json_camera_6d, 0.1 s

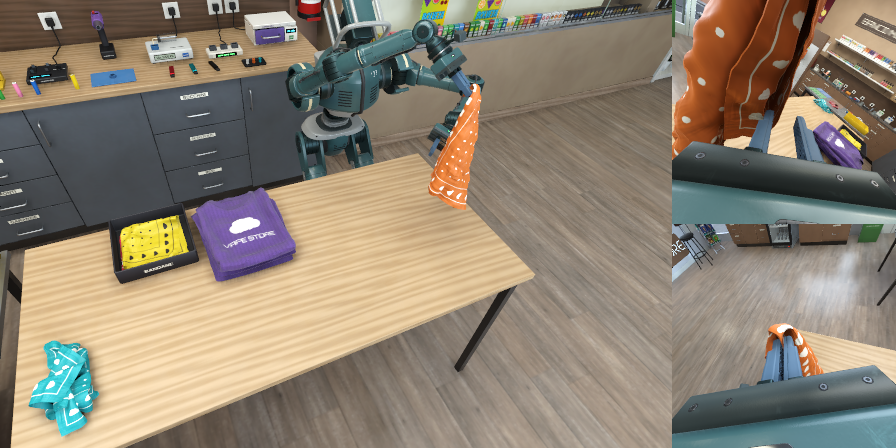R 381 -381 1166, 61 78 9, -60 54 -59, 3. L 340 -231 1367, -46 71 -54, -85 -52 4, 29. Base. Camera 1102, 6 -69 -72
{"right": {"position": [0.381, -0.381, 1.166], "rotation": [0.511, -0.306, -0.803, -0.601, 0.541, -0.588], "gripper": 0.003}, "left": {"position": [0.340, -0.231, 1.367], "rotation": [0.256, -0.476, -0.841, -0.852, -0.523, 0.036], "gripper": 0.029}, "base": [0.000, 0.000, 0.000]}

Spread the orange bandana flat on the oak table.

{"right": {"position": [0.381, -0.381, 1.166], "rotation": [0.511, -0.307, -0.803, -0.600, 0.542, -0.589], "gripper": 0.000}, "left": {"position": [0.338, -0.231, 1.369], "rotation": [0.256, -0.476, -0.841, -0.851, -0.523, 0.036], "gripper": 0.029}, "base": [0.000, 0.000, 0.000]}
